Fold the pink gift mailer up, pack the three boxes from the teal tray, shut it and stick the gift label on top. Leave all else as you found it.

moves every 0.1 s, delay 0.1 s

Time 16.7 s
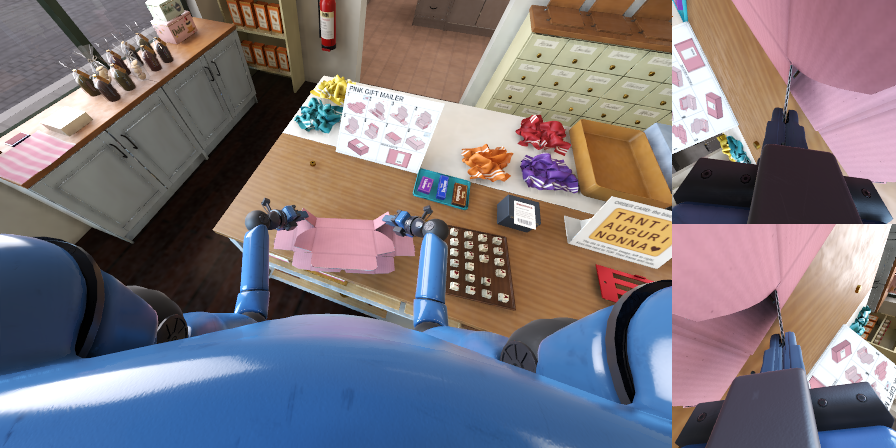C561 R550693362453567557436429531005e558651252 L470693366553567552434571476005e447651257

R503503504 L500503504
R503503505 L501503505
L501503505
R502503504 L500503504
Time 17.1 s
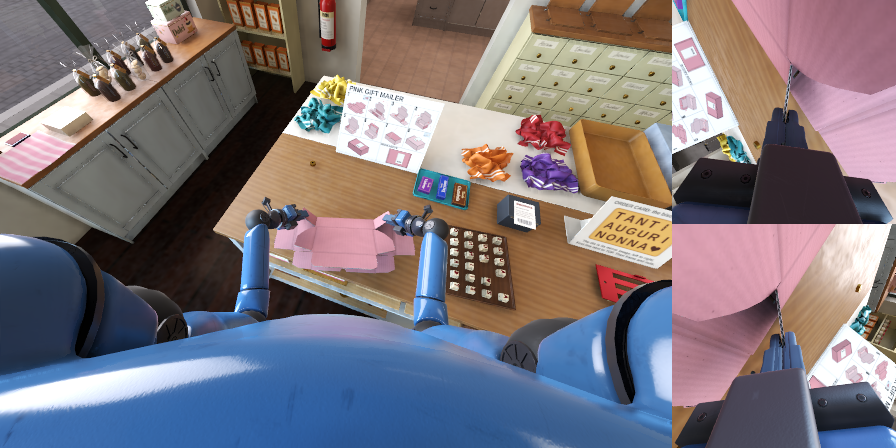C561 R551693363453567557437429531005e559651252 L471693367553567551434571476005e447651258

R502503504 L500503504
R502502505 L500503504
L500503505
R502503504 L501503504
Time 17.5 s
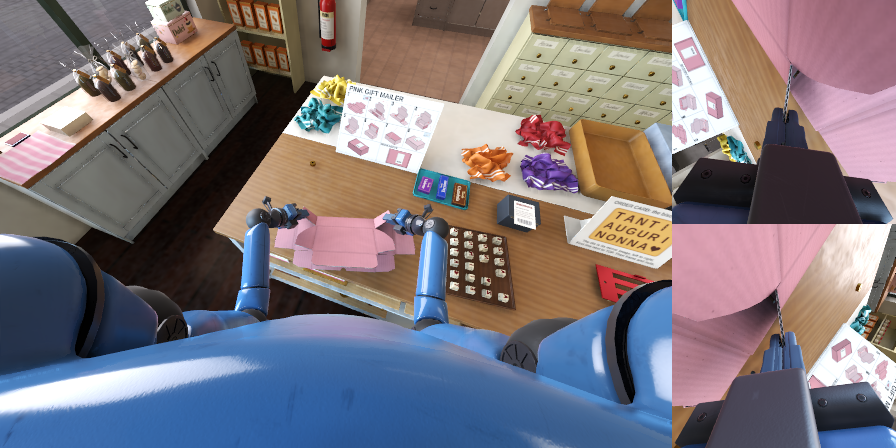C561 R551693364453567557436429531005e559650253 L471693368553567551434571476005e447651259

R502503503 L501503503
R502503503 L500503503
L500503503
R502503504
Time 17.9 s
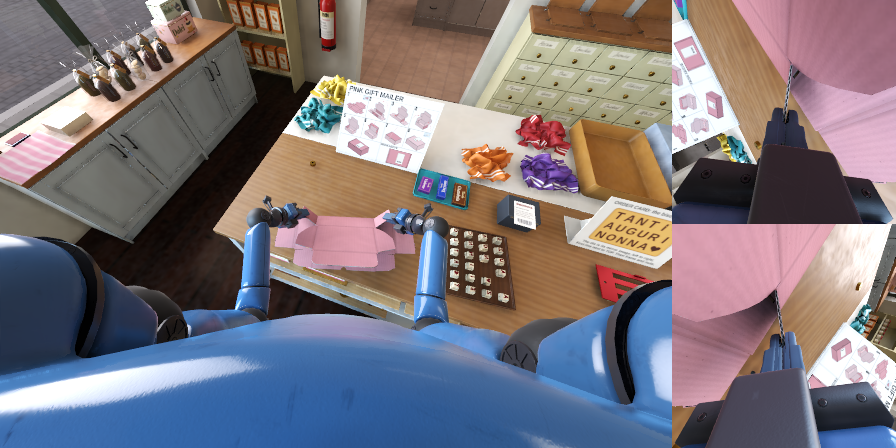C561 R551693364453567557436429531005e559650254 L471693369553567551434571476005e447651259

L500503504
hold
hold
R502503502 L500503502
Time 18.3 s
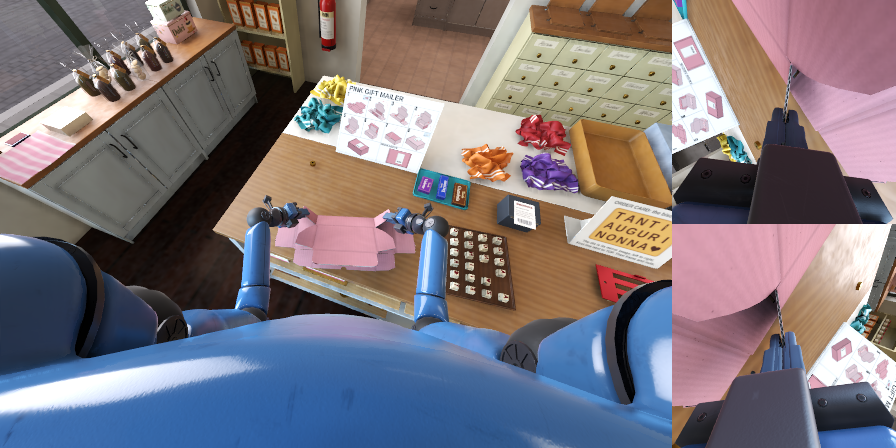C561 R551693365453567557437429531005e559650254 L471693369553567551434571476005e447651260

hold
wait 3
R502502503500500500500 L500503503500501500500
R503502506493503503500 L499502506492498498500
R505502510484506507500 L497502510483494495500
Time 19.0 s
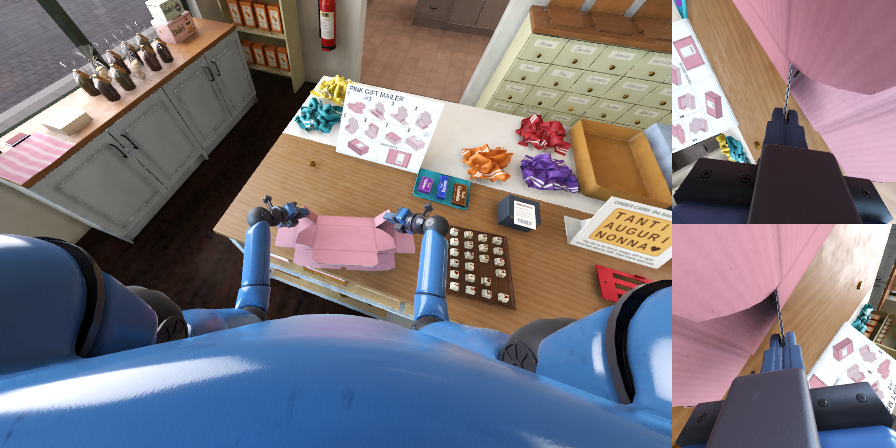C561 R552693365453569555439430537004e560650256 L471693370553569549435570471004e447650262

R507503513473513511500 L496503514472487492500
R509504514465519514500 L494504514464481491500
R508505511460524513500 L493506512459476492500
R507506508459526509500 L493507509459474495500
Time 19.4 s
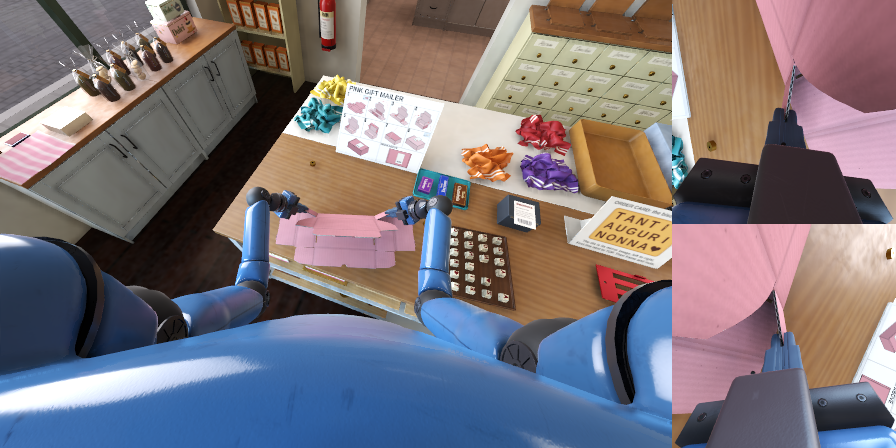C561 R554694370448580530468449580002e564644275 L469694375554581524459550424003e445645281

R506506504462526505500 L495506505462475498500
R505506502466524503500 L496505502466477501500
R503505499473519501500 L497504500473481503500
R502504497481517499500 L497504498481484503500
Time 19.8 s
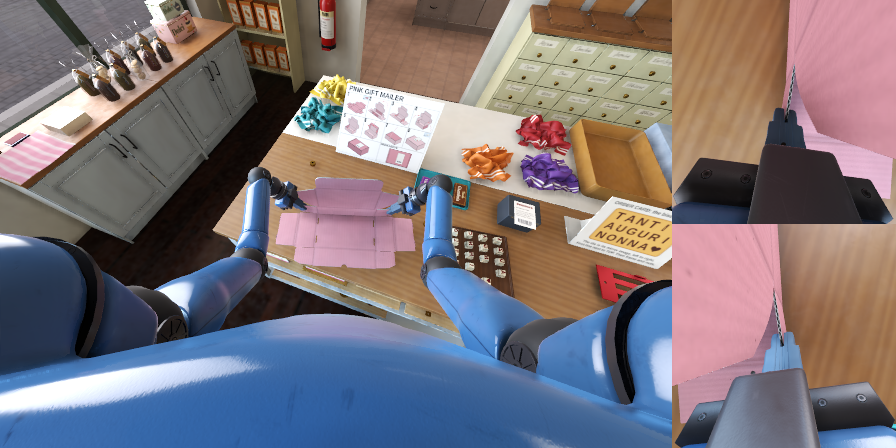C561 R555695371447584506501494600002e568636291 L468695376553585500490506401002e444637297

R500504490489524498500 L498503493490483503500
R498503483495533497500 L498503489496480503500
R495503480498538496500 L499503487499477503500
R492503480498540496500 L500503486499476503500
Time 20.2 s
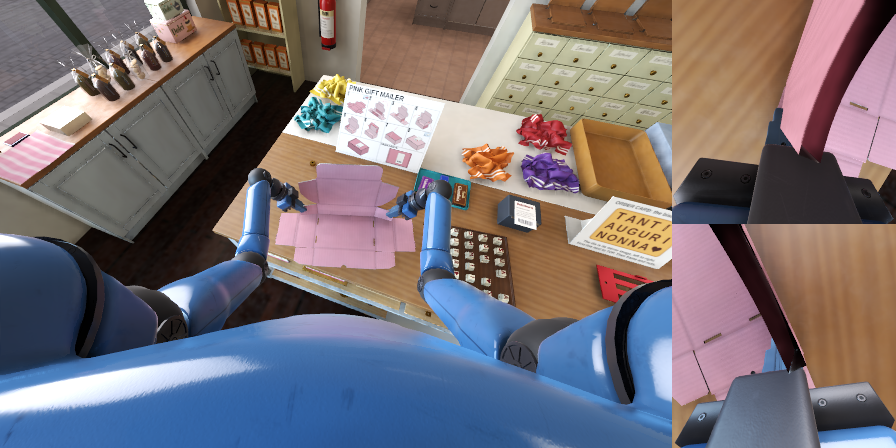C561 R554695366453586521545503589002e563644275 L468695372551585508520497402002e445642288

R489503483498541497500 L502502487498475503500
R487503486498541498500 L504503489498475503500
R484504489498541498500 L505503490499475503500
R482504491498541498500 L506503490499475502500
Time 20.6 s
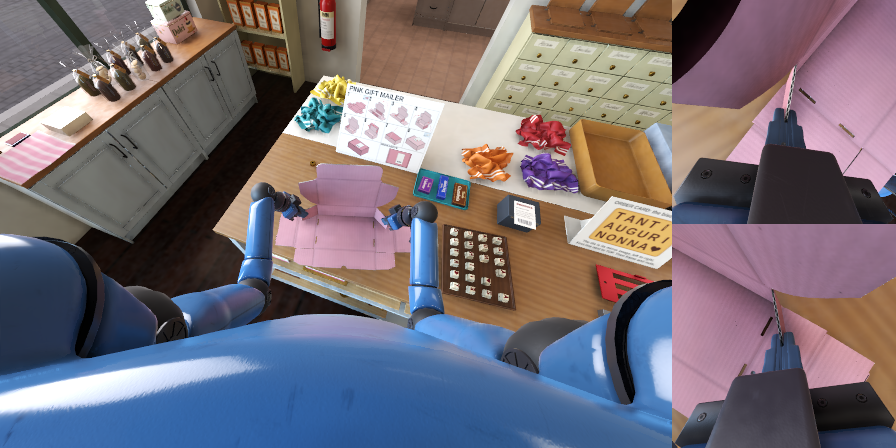C561 R548695360477587543589501545002e557650255 L470695368543587525555498416002e448648273

R481504494498540499500 L507503491499475502500
R481504497497539499500 L507503492498477502500
R481504500496537499500 L505503495498485501500
R482505502495536500500
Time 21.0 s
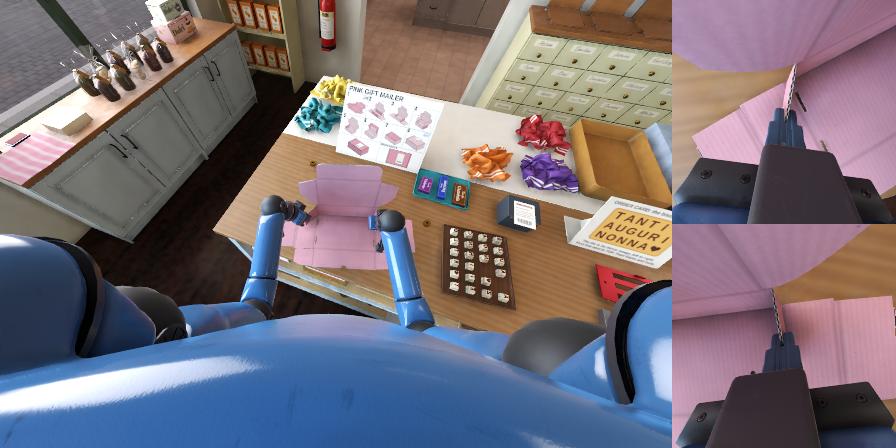C561 R540694358507588547599499486002e553650254 L473695364532587537578498438002e449650263

R482505505495536501500 L500503500
R483505507495536501500
R484505509495536502500
R485505511496535503500
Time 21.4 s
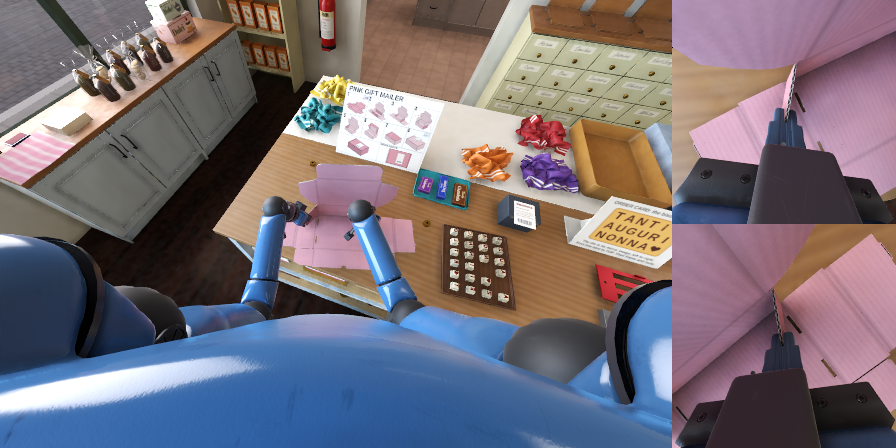C561 R533695361530590532576498435002e545646269 L473695364532588537578498438002e449650263

R487505513496535503500
R488505514497534504500
R492505509498522503500
hold
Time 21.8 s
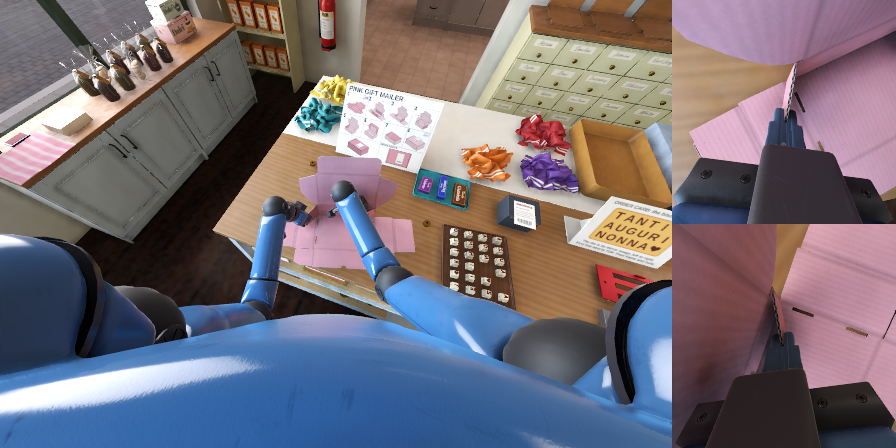C561 R529695366539591514540497408002e537638285 L473695364531588536578498438002e449650263

hold
R497504500499501503500
hold
hold
hold
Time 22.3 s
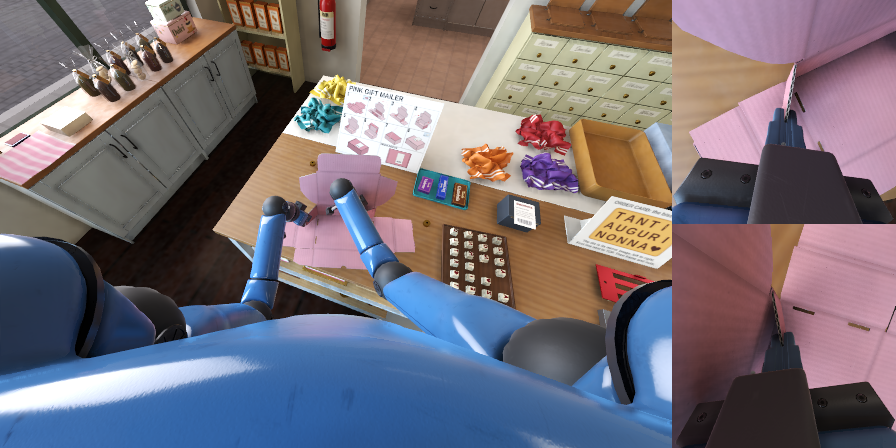C561 R529695366539591514539497408002e537638285 L473695364531588536578498438002e449650263

R498504499499499503500 L501503500500498500500
R502504493499483502500 L507503496500485501500
R508504486499465502500 L514503493499469501500
R514504483500457501500 L519503492499462501500
R518504484501455501500 L521503494499461501500
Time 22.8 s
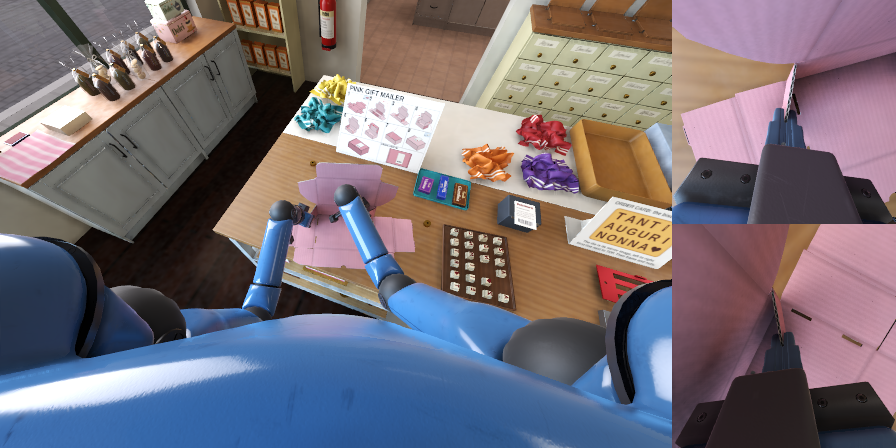C561 R531695362531591527569498427002e545646270 L477695362517588545594499466002e451651258

R520503489501455500500 L521503497497463501500
R521503493502455500500 L520503500496464500500
R521503497503457501500 L519502503495465500500
R521502500503459501500 L518502505495467500500
